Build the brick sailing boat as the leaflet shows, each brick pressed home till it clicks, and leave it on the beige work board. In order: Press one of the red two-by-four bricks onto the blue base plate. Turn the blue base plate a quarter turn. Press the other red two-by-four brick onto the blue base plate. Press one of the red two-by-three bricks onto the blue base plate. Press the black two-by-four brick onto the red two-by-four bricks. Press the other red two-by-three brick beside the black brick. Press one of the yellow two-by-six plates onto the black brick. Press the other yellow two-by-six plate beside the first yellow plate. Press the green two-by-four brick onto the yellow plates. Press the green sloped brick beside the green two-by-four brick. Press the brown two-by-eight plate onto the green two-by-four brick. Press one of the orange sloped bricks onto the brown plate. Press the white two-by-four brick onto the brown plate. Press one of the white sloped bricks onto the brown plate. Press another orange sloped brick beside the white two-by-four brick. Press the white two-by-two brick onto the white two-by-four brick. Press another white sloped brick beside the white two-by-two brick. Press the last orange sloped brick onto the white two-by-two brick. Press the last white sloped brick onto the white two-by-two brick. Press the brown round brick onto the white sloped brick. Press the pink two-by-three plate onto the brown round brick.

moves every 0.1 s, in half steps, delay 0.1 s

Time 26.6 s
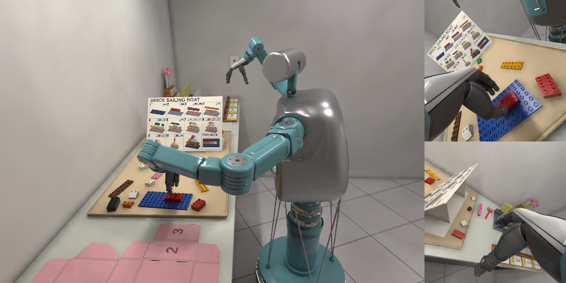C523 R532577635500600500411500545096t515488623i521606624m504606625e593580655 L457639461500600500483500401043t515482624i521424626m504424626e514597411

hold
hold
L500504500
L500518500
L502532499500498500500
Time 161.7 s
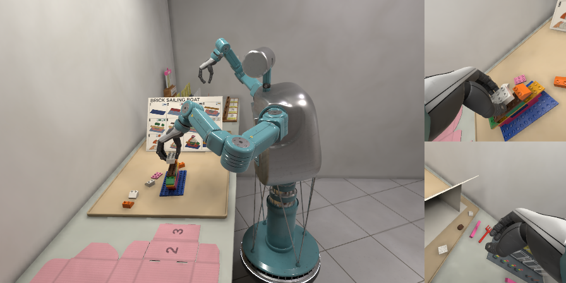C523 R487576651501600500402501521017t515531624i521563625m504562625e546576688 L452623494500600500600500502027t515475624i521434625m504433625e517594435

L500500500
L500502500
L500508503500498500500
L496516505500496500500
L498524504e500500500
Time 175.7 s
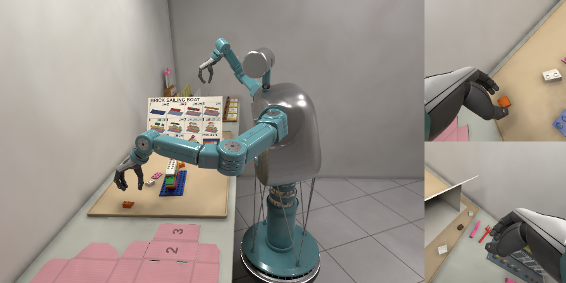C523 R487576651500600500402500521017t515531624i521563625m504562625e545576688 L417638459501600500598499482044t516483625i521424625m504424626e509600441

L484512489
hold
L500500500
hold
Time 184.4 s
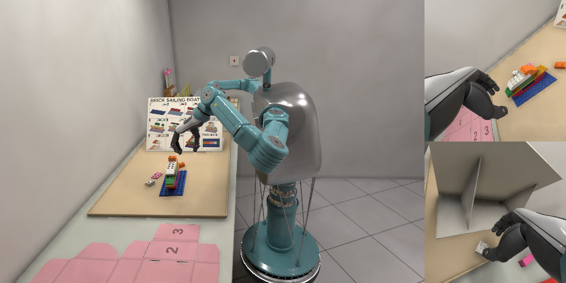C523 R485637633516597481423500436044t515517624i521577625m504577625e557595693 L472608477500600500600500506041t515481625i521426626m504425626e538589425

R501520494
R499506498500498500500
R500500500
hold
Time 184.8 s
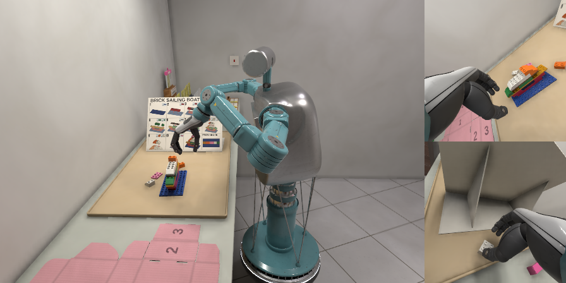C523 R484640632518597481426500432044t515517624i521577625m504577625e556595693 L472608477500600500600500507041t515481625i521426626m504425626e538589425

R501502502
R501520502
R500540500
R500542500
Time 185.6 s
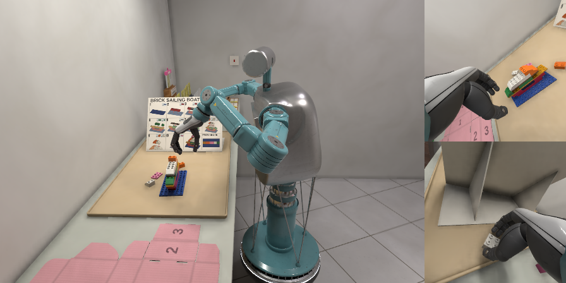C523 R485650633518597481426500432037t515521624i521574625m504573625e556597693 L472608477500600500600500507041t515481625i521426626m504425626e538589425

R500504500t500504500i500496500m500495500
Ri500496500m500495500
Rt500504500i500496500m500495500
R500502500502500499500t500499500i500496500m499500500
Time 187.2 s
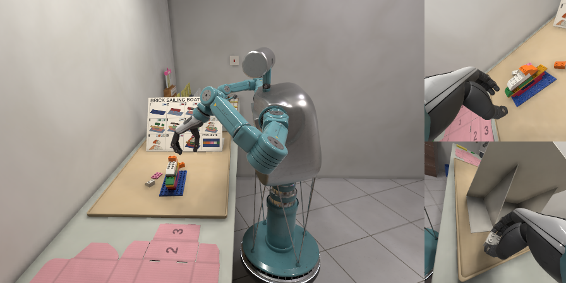C523 R505639629517597481426500433027t515526624i521568625m504568625e574593693 L472608477500600500600500507041t515481625i521426626m504425626e538589425

R500502500t500509498i500495499m500496499
hold
B499504497
B496512491
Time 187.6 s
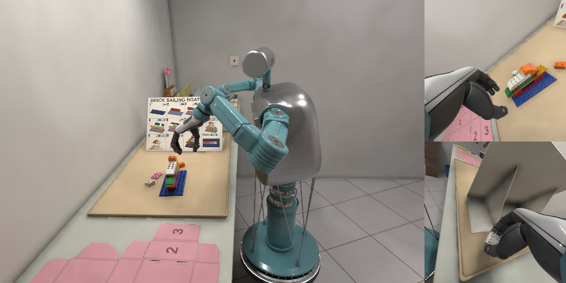C523 R505639629518597481426500432027t515526624i521569625m504568626e574593693 L472608477500600500600500506041t515481625i521426626m504425626e538589425

B494521485
B492530480
B491538474
B489544469
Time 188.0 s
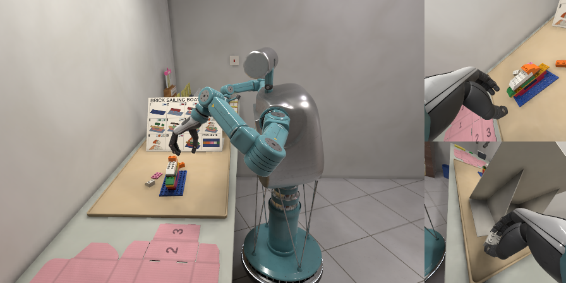C523 R511639623517597480423500436027t515526624i521569625m504568626e585593681 L470608472500600499600500501041t515481625i521426626m504425626e532589415

B487550464
B486556461
B486560458
B485563456
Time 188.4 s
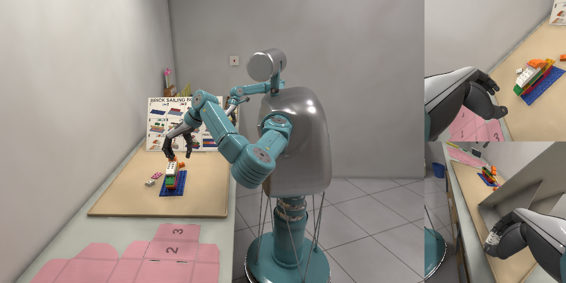C523 R522639607514597478416500446027t515526624i521569625m504568626e603593655 L465607462500600499599500490041t515481625i521426626m504425626e519589398

B485564454
B485565453
B485565454
B485564455
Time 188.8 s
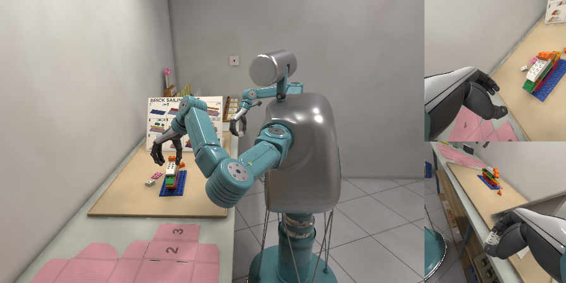C523 R534639586511597477409500458027t515526624i521569625m504568626e621593622 L457608451500600500597500476041t515481625i521426626m504425626e501589380

B485561457
B486557460
B487552463
B489546467
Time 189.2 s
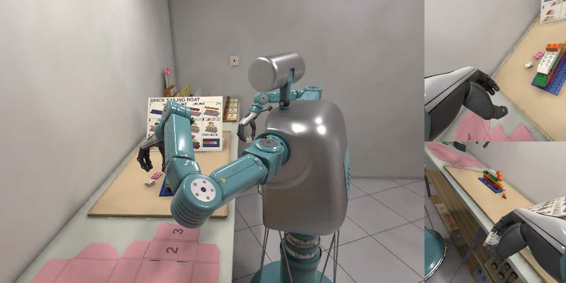C523 R542639565508597476404500471027t515526624i521569625m504568626e633593591 L448608441500600500593500463041t515481625i521426626m504425626e483589366

B490540472
B491532477
B493524483
B496516489
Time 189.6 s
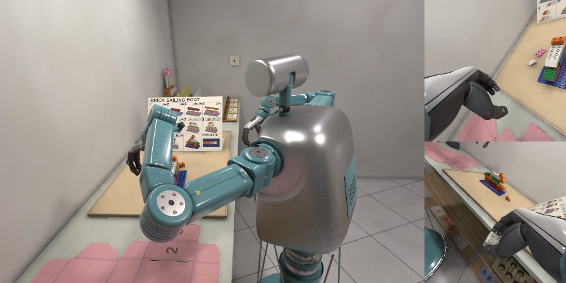C523 R546639552506597475402500479027t515526624i521569625m504568626e638593572 L441608436500600500590500456041t515481625i521426626m504425626e472589359

B498507494
hold
hold
hold
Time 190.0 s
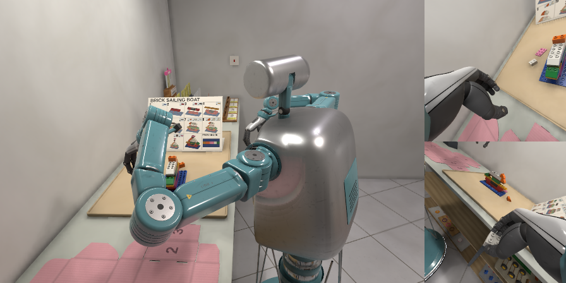C523 R547639550505597475402500480027t515526624i521569625m504568626e639593569 L440608436500600500589500454041t515481625i521426626m504425626e470589358

hold
hold
hold
R485496491
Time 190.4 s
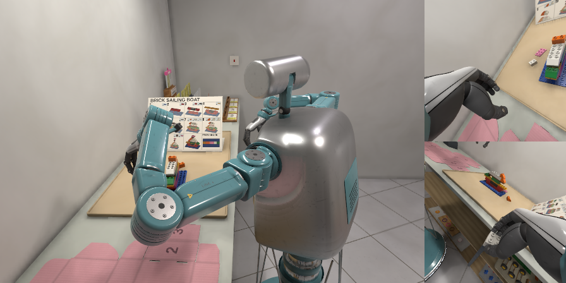C523 R547639550505597475402500480027t515526624i521569625m504568626e639593570 L440608436500600500589500454041t515481625i521426626m504425626e470589358

R467490480
R446486469500502500500
R432482461500504500500
R422480454500506500500
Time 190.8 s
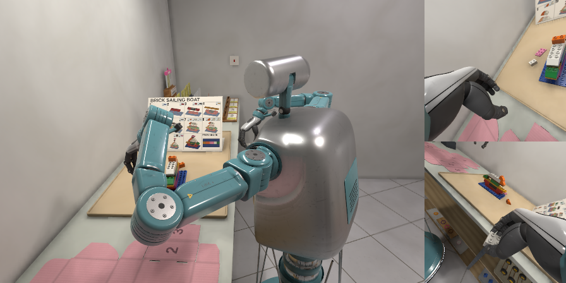C523 R536636544505597475402501481027t515526624i521569625m504568626e627594576 L440608436500600500589500454041t515481625i521426626m504425626e470589358

R415478449
R414476447500506503500t500510498i499494499m501495498
R413476449500506503500t500509498e383490519
R414476447500506500500t500510498i499493498e383486512
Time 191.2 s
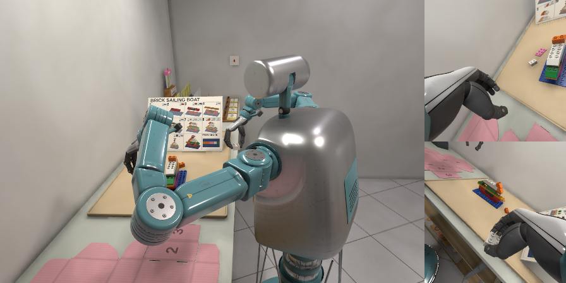C523 R517631533504597475401500485027t515526624i521568625m504568625e603594583 L440608436500600500589500454041t515481625i521426626m504425626e470589358

R414476447500506500500e386486502
R413478449498506501500t500509498i500495499m500496499e386484489
R413478449500506503500e393482482
R415476449501506502500t501511498i500494499e396480474
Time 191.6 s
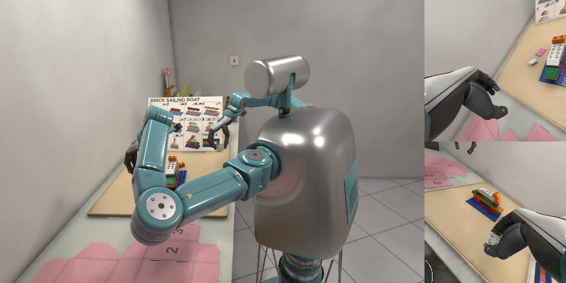C523 R498626521503597474401500490027t515526624i520568625m504568625e578590582 L440608436500600500589500454041t515481625i521426626m504425626e470589358

R415476449t501513497i500493498m500495498e400480466
R413478449498504501500t501514496i500492498m500494498e405482459
R413478449500506503500t501512497i500493498m500495498
R415478449501506502500t501514496i500492498m500495498
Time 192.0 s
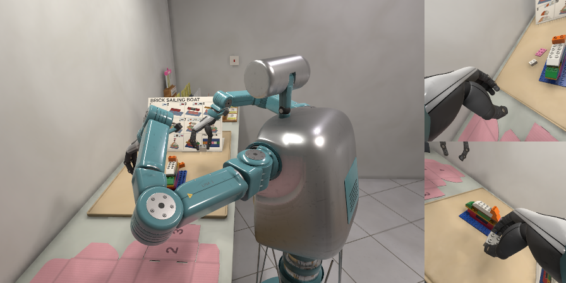C523 R479621510502597474400501493027t515526624i521568625m504568625e557586573 L440608436500600500589500454041t515481625i521426626m504425626e470589358

R415476449500506500500
R413478449498506501500
R415480452500506503500
R427490458e446486440
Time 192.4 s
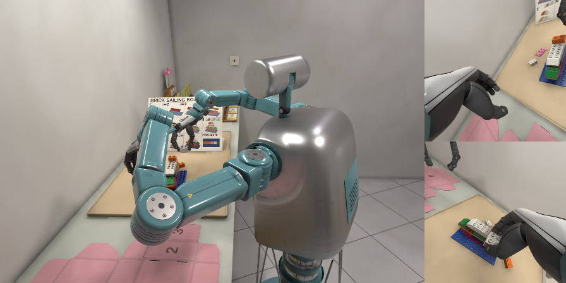C523 R461616499502597474400501497027t515526624i521568625m504568625e540583559 L440608436500600500589500454041t515481625i521426626m504425626e470589358

R443498466501504502500
R464510480
R481516492t501511498i500493499m500495499
R493514498t500509498i500495499m500496499
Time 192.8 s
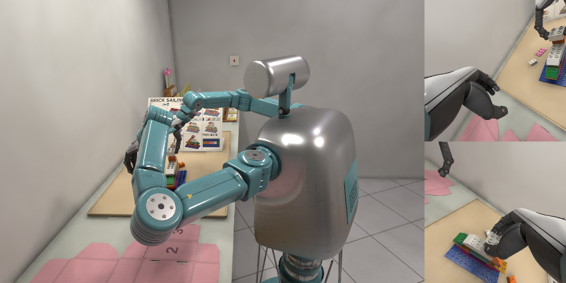C523 R452618494501597474400501499027t515526624i521568625m504568625e534583551 L440608436500600500589500454041t515481625i521426626m504425626e470589358

hold
hold
hold
R500508500498500504500
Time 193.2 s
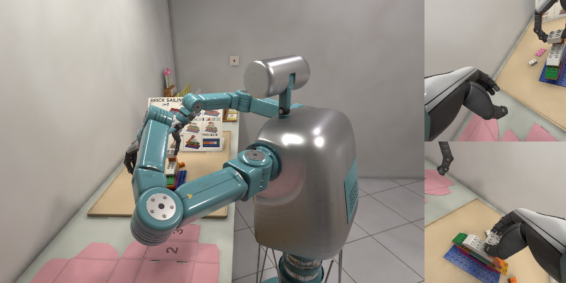C523 R452618494501597474400500499027t515526624i521568625m504568625e533583551 L440608436500600500589500454041t515481625i521426626m504425626e470589358

R500516497498498504500
R499524498
R500528500
R501526502498500501500
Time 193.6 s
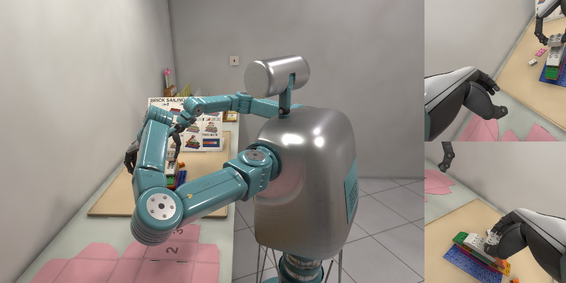C523 R452623494499596474400499498027t515526624i521568625m504568625e534586552 L440608436500600500589500454041t515481625i521426626m504425626e470589358

R500518503
R500514503
R500512500
R500508500
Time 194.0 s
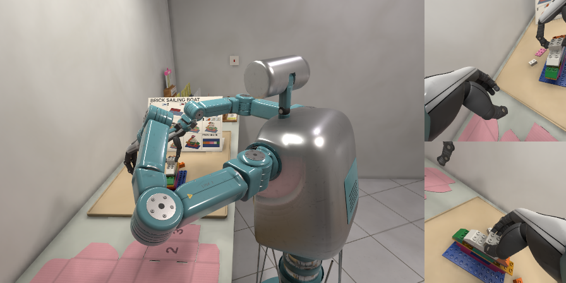C523 R452626494498596473400498498027t515526624i521568625m504568625e534588553 L440608436500600500589500454041t515481625i521426626m504425626e470589358

Rt501510498i499494498
Rt501511497i499493498
Rt501513497i499492498m500495498
Rt501514497
R501502502501500502500
R503498500500500503500
R503502500
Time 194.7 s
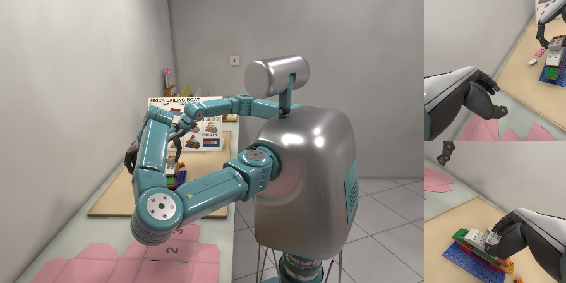C523 R452626494498596473400497498027t516527624i520568625m504568625e534588554 L440608436500600500589500454041t515481625i521426626m504425626e470589358

R500504500t500511497i500493498m501495499
R500506500t500509498
Rt500510497
Rt501513497i500492498
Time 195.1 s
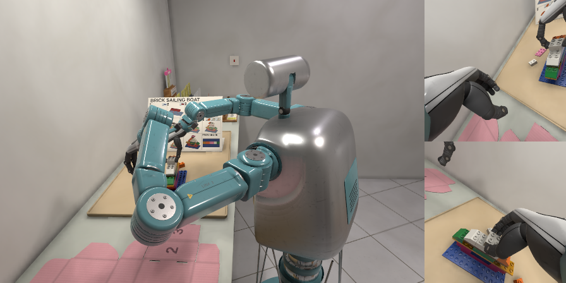C523 R452626494497596473400496498027t515526624i520568625m505568625e535589554 L440608436500600500589500454041t515481625i521426626m504425626e470589358

hold
Rt501518495i500489497m500494498
R500514500t502530489i500481494m500489496
R503524500t504538484i499476491m500486495
R503526500t504538483i499476491
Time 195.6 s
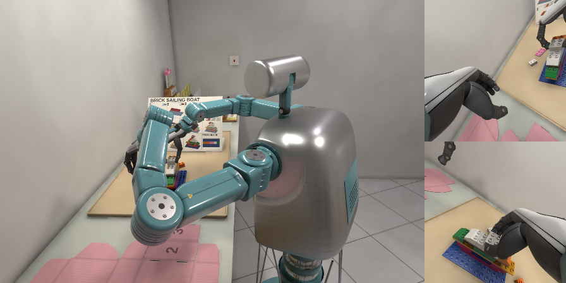C523 R452628494496596472400496498025t516527624i521567625m505568625e535590554 L441607436500600500589500454041t515481625i521426626m504425626e470589358

R502526499i499475491m500486495
Rt504537484
R500524500t504537483i500476491
R500514500
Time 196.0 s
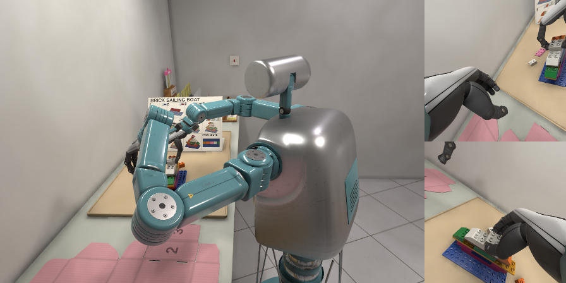C523 R452628494496596472400495498025t516528624i521568625m504568625e535590554 L441608436499600500589500454041t515481625i521426626m504425626e470589358

R498502501
R497496500e500488497
R499492498
R499492498
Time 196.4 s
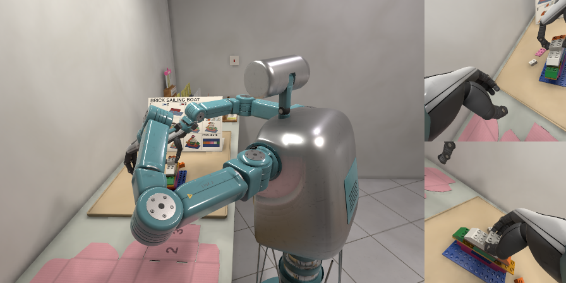C523 R452627494497596473400497498025t516528624i522568625m505568625e535588554 L440608436500600500589500454041t515481625i521426626m504425626e470589358

R500494500t504535485i498478492m500487495
Rt503528489i498482494m500489496
Rt502527490i498483495
hold
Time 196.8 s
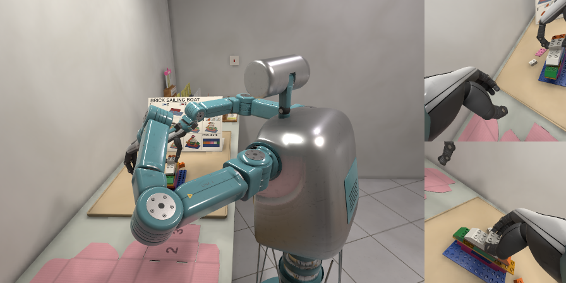C523 R452626494497596473400497498026t516528624i521568625m504568625e535588554 L440608436500600500589500454041t515481625i521426626m504425626e470589358

hold
hold
R500504500t502521493i500486496m500492497 L497508515500504500500t500502500i500498500m500499499
R500508500t500507498i500495499m500497499 L493518530500512500500
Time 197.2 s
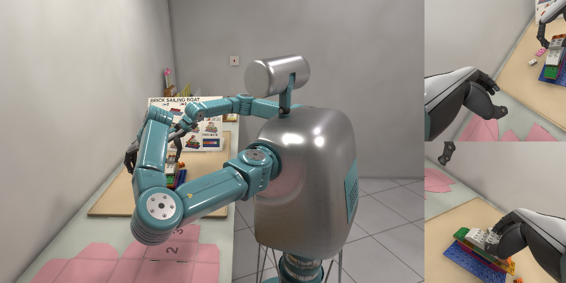C523 R452627494497596473400496498026t516528624i521568625m504568625e535588554 L440608437500600500588500453041t515481625i521426626m504425626e469589359

Rt500499500i500501500m500501500 L491522537500522500500
R500498500t500499500i500502500 L491522537500532500500m500499500
R501480502500502500500t500499500i500502500m500502500 L491522537500536500500
R504460505503504500500t500499500i500502500m500502500 L491524537500536500500
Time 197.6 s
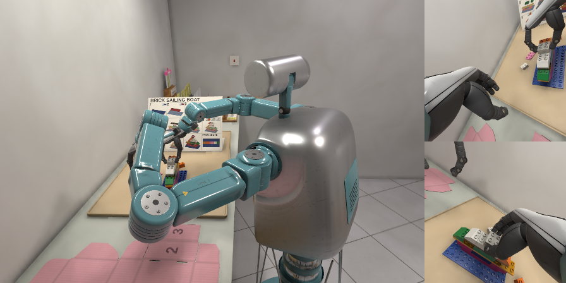C523 R452626494497596473400496499030t516525624i521571625m504570625e535588554 L438613445500600499577500436044t515483625i522424626m504424625e467590362

R522442519504510499500t500494500i500505500m500506500 L491522537501536502500
R541438537504514499500m500505500 L491522537501536502500
R561454556504518499500i500502500m500502500 L492522539502538499500
R574474569506520498500t499498500e564470557 L492522539502538499500
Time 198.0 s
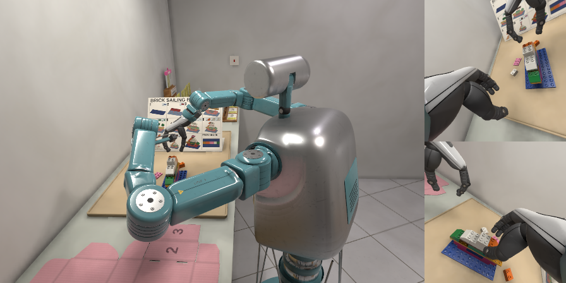C523 R460614502494597476400496508040t516520624i521575625m504575625e541581560 L436618453500600500556500417044t515483625i522424626m504424625e464592365

R580488575508520497500e572476558 L491522537500536500500
R583494575508518497500e578484556 L492522536500536500500
R584496577508518497500 L492522539501536502500
R583496578506520495500 L491522537501536502500
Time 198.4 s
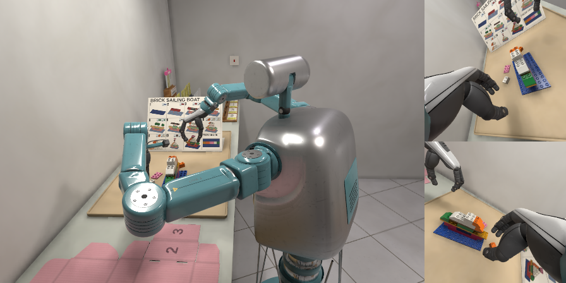C523 R478612518492598482403496523040t515519624i521574625m504574625e558577572 L435623462500600500531500405044t515483625i522424626m504424625e460594372

R581496576506520495500 L491522537500536500500
R580496575506518495500 L491522537500536500500
R581496576506518495500e589496527 L491522537500536500500e480506543
R581496576506520495500 L491522537500538500500
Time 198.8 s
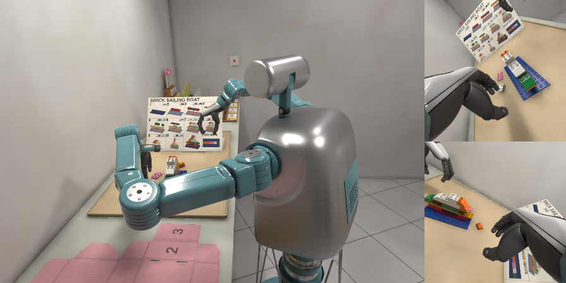C523 R495611535492599488407497536040t515519624i521574625m504574625e577577579 L433628470500600500504500400044t515483625i522424626m504424625e455596381

R581496576506520495500 L491520537501538502500
R581496576505520494500 L492522539501536502500
R580494575505520494500 L492522539500536500500
R580494575506518495500 L491522537498536501500
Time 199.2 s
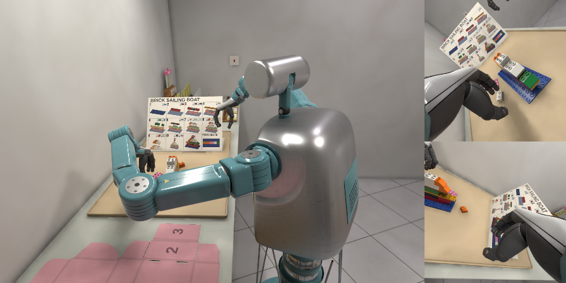C523 R513610551494600493413499550040t515519624i521574625m504574625e597580582 L431632478500600500476500403044t515483625i522424626m504424625e452599392

R580496575506518495500e591512490 L491524537498536501500
R581496576505520494500 L491522537500536500500
R579494576505520494500 L491522537500536500500
R577496574505520494500 L489522539501536502500
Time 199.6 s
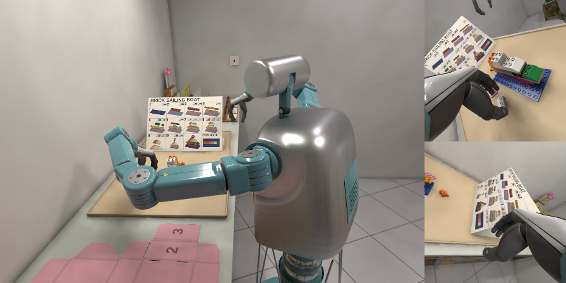C523 R531609568497600497421499562040t515519624i521574625m504574625e617584580 L429637486501600500451500413044t515483625i522424626m504424625e450601407

R568496566504516495500 L492520536501530502500
R555498551502512496500 L495516529501524502500
R532498528 L495510516
R509498508502502499500 L496504505498504501500
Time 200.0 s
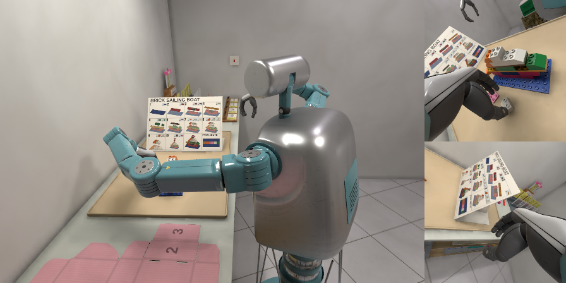C523 R543608579499600499427500569040t515519624i521574625m504574625e627588576 L428640492500600501436501423044t515483625i522424626m504424625e451602419

hold
hold
R500502500 L500522500
L500542500500498500500
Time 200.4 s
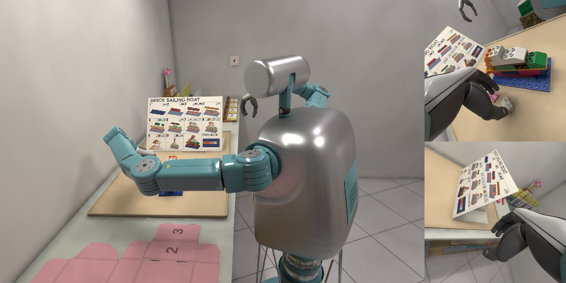C523 R543608579499600500427500569040t515519624i521574625m504574625e627588576 L427642492500600500436500423044t515483625i522424626m504424625e451602420

L499546498
L499538498t500496500i500503500m500502500
L498528501t500494500i500505500m500505500
L500520500i500505500e500502500
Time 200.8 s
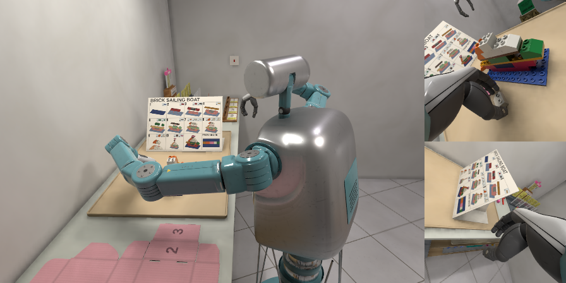C523 R543608579500600500427500569040t515519624i521574625m504574625e627588576 L427651492500600500437500423039t515480625i521426626m504426625e451607420

L500510500t500495500i500505500m500505500
Lt500495500i500506500m500505500
Li500506500m500505500
Lt500498500i500506500m500505500
